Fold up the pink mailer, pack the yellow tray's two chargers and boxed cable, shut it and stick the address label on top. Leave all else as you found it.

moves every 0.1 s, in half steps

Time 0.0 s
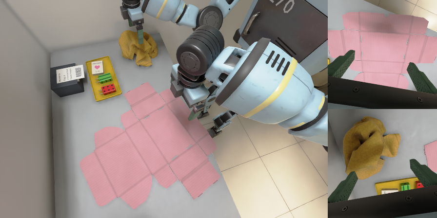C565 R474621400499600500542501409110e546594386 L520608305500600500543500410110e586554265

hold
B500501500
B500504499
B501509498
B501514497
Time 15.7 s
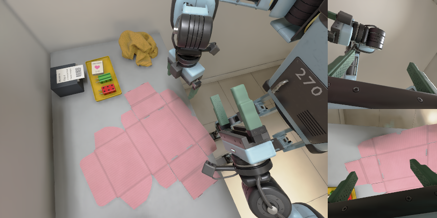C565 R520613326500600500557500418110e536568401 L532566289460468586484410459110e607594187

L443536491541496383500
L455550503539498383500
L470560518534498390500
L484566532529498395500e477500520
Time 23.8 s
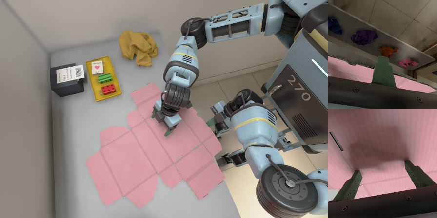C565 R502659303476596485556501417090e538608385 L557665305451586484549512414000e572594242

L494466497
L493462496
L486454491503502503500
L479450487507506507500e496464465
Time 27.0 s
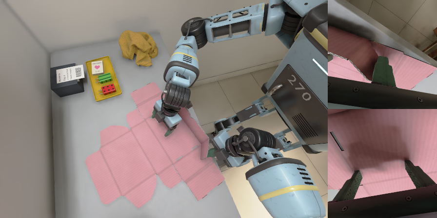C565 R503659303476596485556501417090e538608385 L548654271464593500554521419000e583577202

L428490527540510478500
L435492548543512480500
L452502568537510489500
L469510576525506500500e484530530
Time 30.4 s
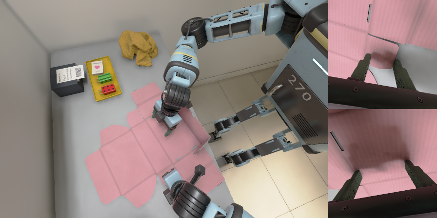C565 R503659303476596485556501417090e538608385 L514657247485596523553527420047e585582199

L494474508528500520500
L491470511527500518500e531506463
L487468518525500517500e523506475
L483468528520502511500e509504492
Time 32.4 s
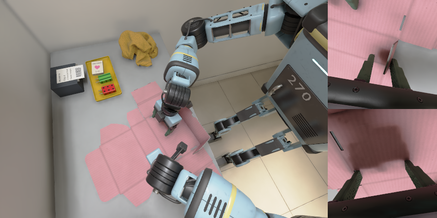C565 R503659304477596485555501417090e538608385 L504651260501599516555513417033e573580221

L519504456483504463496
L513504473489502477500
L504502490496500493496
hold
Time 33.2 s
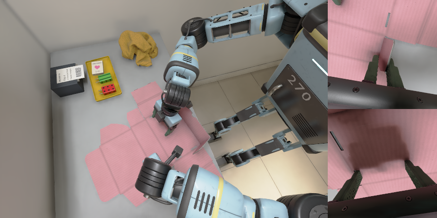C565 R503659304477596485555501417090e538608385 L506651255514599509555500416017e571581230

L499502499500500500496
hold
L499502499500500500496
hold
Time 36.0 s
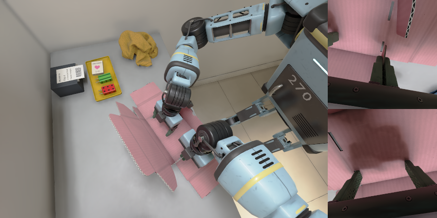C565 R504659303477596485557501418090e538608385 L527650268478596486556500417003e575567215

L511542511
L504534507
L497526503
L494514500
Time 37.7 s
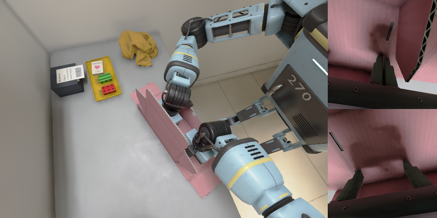C565 R504659304478596485557501418077e538608385 L530660271478596484558500418003e574573218

R507462521497502497500
R508434531494500500478
R511432542492500500500
R514440548490500499476
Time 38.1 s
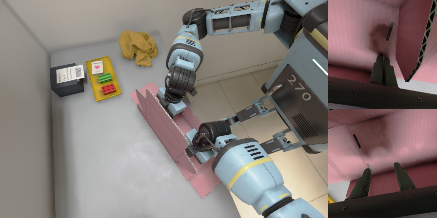C565 R506646311477595481556497417041e538604394 L530660271478596484558500418003e574573218

R514444554490500499500
R517444557489500500478e522464574
R524450567487500501500
R532462575483502503493
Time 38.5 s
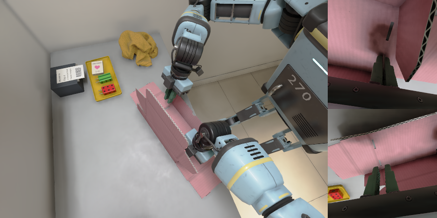C565 R511634325476593472556490418006e544597410 L530660271478596484558500418003e574572218

R543482584479502501500
R553498588479502501494
R553516585482502501500
R546532575483502500500
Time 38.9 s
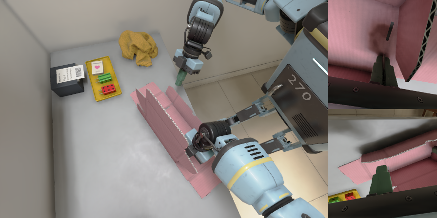C565 R522635343474587459555479420000e563585434 L530660271478596484558500418003e574572218

R525558551489502500500
R504580527
R487582507
R473570498
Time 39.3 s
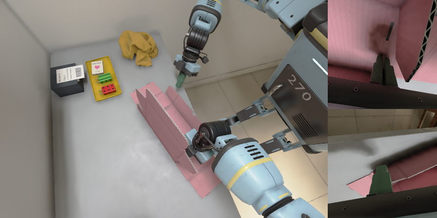C565 R523650348474586456555476420000e570582439 L530660271478596484558500418003e574572218

R455546483503500497500
R439524470503498494500e456546462
R435502460506496492500
R439490453509496486500
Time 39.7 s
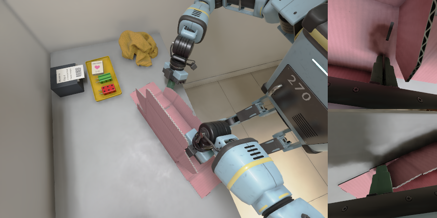C565 R511654342479589458555475420000e562592432 L530660271478596484558500418003e574573218

R458482440511494475500
R479480431513490465500
R505484425510486459500
R526492427509486458500 L501514499500502497500
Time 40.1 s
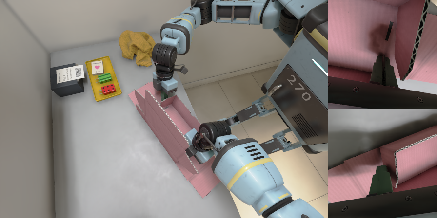C565 R507651329503593464554469422000e547599414 L530660271477596485558501419003e574573218

R544504437503490469500
R554512449497496483500
R550518471496498490500
R535514485
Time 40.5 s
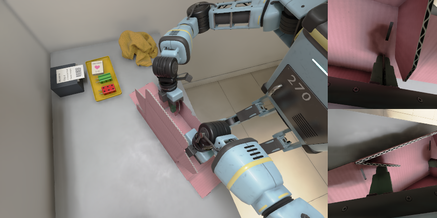C565 R518653318520591465552459425000e543604405 L530660271478596484558500418003e574573218

R517508494
hold
hold
hold
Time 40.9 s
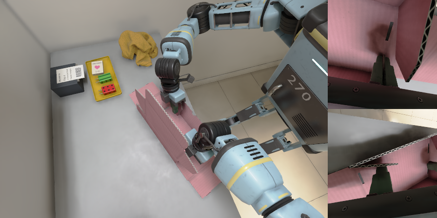C565 R520653318520591465552459425000e544604405 L530660271478596484558500418003e574573218

hold
hold
R499504499
hold
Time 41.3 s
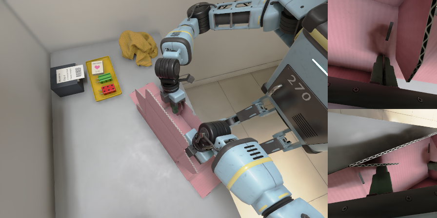C565 R519654318520591465552459425000e544605405 L530660271478596484558500418003e574573218

hold
hold
R483500503500510503500
R465500507500518503500
R441498522499524504500e500486511
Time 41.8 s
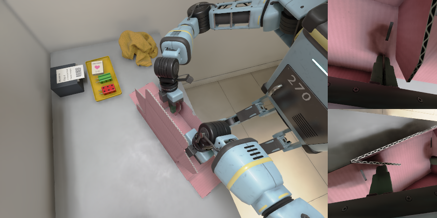C565 R516654318517591463547460422000e544604406 L530660271478596484558500418003e574573218

R421496534497528503500
R409494534487530499500
R407496525476530490500
R402496518468532481500
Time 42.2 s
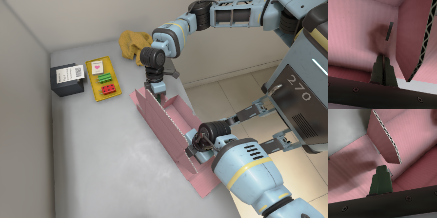C565 R498652325510587452529452418000e545603408 L530660271478596484558500418003e574573218

R404498511466534474500
R418498508476526473500
R434498507485516473500
R439496507489512474500
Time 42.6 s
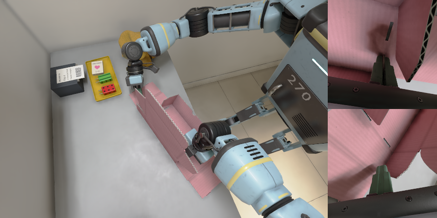C565 R480652328515574434503433426000e541605398 L530660271478596484558500418003e574573218

R448500498492508480500
R458502486496504490500
R465504476499504496500
R466504474500502497500
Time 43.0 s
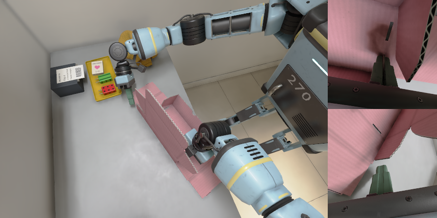C565 R471651325519569430493430429000e534602382 L530660271478596484558500418003e574573218

R472504469500502497500
R487504450
R504506448
R521504468
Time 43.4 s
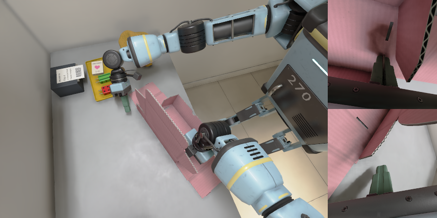C565 R468652316520568430491430429000e532599369 L530660271478596484558500418003e574573218

R531504492
R535504502e518526567
R545502514501500501500e524520581
R556500531503498506500
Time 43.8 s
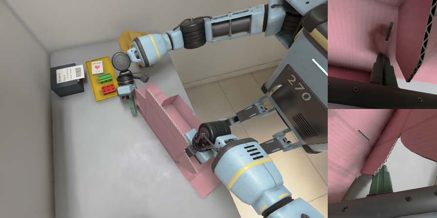C565 R476653316519569430492431429000e536605384 L530660271478596485558500418003e574573218

R559502531507492518500
R558502519513486533500
R555500502517482542500
R551500489518478547500
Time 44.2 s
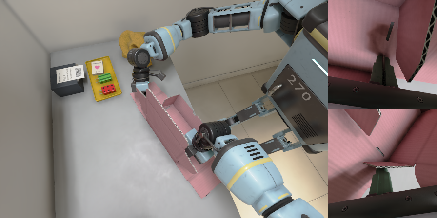C565 R488653320508578438512438423000e543606403 L530660271478596485557500418003e574573218

R547500476521476547500 L499514499
R538500468524474544500
R531500455524474541500
R520498441522476540500
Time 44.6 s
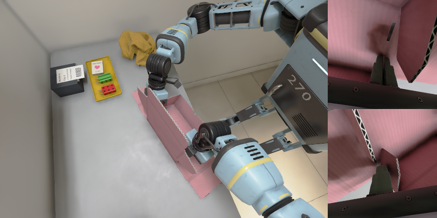C565 R497652314490587452544461419000e544604405 L530660271478596485557500418003e574573218

R512498441518482530500
R502498453510490516500
R497496480504496507500
R499492507504498504500
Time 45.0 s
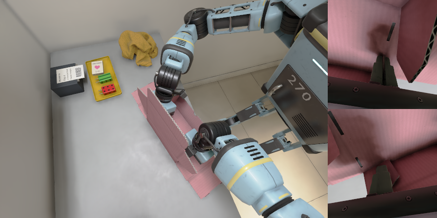C565 R498652305480589459556476421000e540605397 L530660271478596485557500418003e574573218

R498478530508500509515
R498458544514502514500e498466533
R500450542514502517534
R498458533513500513500
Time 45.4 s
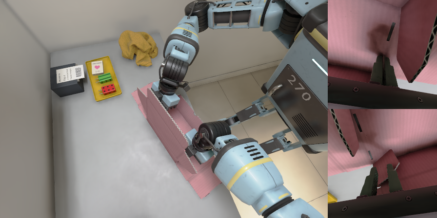C565 R499644312471590467557488419028e540600403 L530660271478596485557500418003e574573218

R501472521511500509526
R503482514507500507500
R506490511506500506525
R503494511506500506500
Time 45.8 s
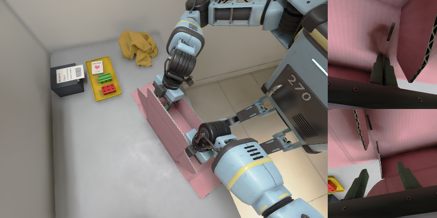C565 R500639316466590472558497418068e540597404 L530660271478596485557500418003e574573218

R503494508504500504512
R503496506503500503500
hold
hold
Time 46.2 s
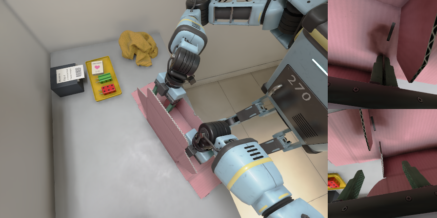C565 R501638318464590474558500418080e540597405 L530660271478596485557500418003e574573218

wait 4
R499500499
hold
hold
hold
R501514501500502500500
R507530504500504500490
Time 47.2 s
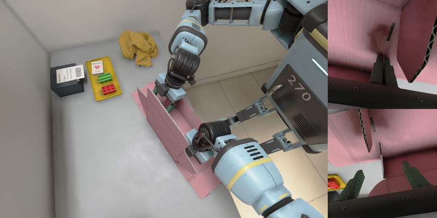C565 R501640318464590475557500418080e541597405 L530660271478596485557500418003e574573218

R507550507
R504558507500500500464
R504558507
R504550507500500500460
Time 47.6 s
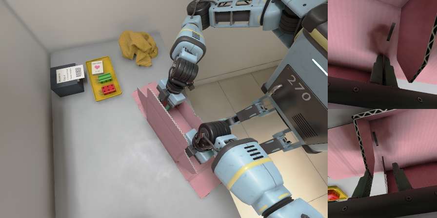C565 R502651319463590475557500418034e543601407 L530660271478596485557500418003e574573218

R501540507
R500530503
R499522499
R497518497
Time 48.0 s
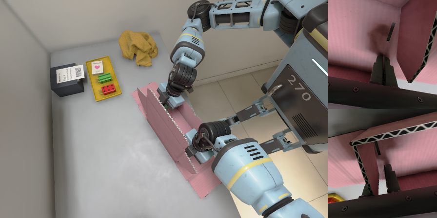C565 R502656320463590475556500417016e545604407 L530660271478596485557500418003e574573218

R493514496
R490516493 L499512499
R486516491 L499504499504500496500
R486516491e494500489 L499494499506500492500
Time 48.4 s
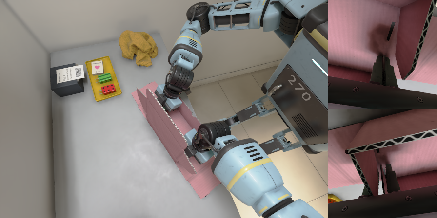C565 R500658318464590476556500417016e544605405 L530659271480597486557500418003e574573218

R486518491 L499490499509500489500
R487516490 L499490499510500487500
R487518490 L497494500
R484522490
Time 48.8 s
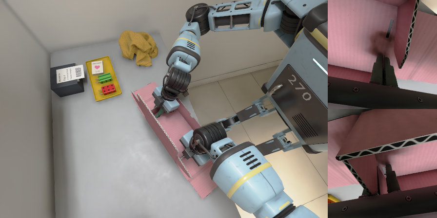C565 R498658316464590475557500417016e543605402 L530658271488599491557500418003e575573216

R487524493
L496500501501500501500
R496524499500500500484
hold
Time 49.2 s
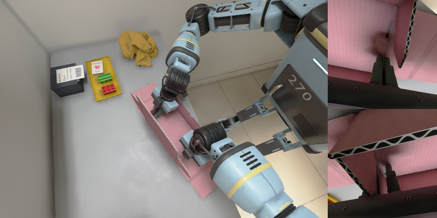C565 R497658316463590475557500418010e542605402 L530658271488599491558500418003e575573216

hold
hold
hold
hold
L496504501501500501519
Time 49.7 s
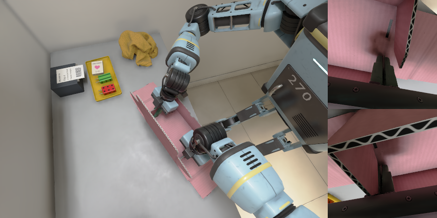C565 R497658316463589475556500417003e542605402 L530658271488599491558500418003e575573216

hold
hold
hold
L499494499
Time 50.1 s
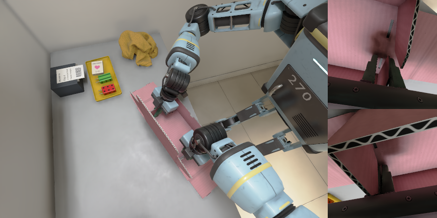C565 R497658316463589475556501417003e542605401 L530658271487599491558501418022e575573216

L501478499
L504454501
L508428503e504452490
L518418490497500500494e511438480
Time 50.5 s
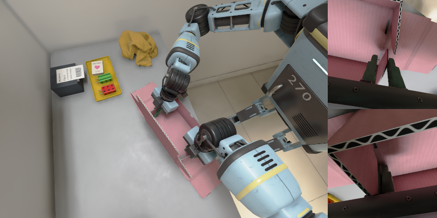C565 R497658316463589475556501417003e542605401 L532646271486599491557501418022e576567214

L534426469494500506500
L547452442494500506494
L554484418499498501494
L550518405503498494500e560500413
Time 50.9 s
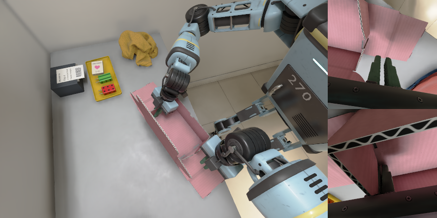C565 R497658316463589475556501417003e542605401 L543638258484598489558501419009e583558202

L540540401507500487500e563516418
L534552404511500483497e563528427
L531556407514500480500e562532435
L526558421511500483497
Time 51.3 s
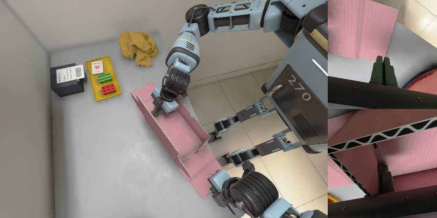C565 R497658316463589475556501417003e542605401 L551649237496600498558501419000e597563185

L514554446506500489500
L507554473504500493500
L500548489
L499540496
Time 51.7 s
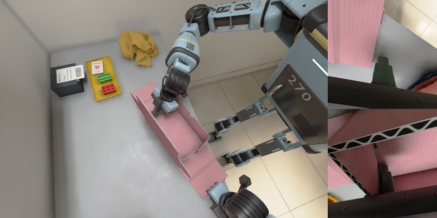C565 R497658316463589475556501417003e542605401 L553659232500600501558501419000e601570182

L497528500
L497518500
L497508500
hold
hold
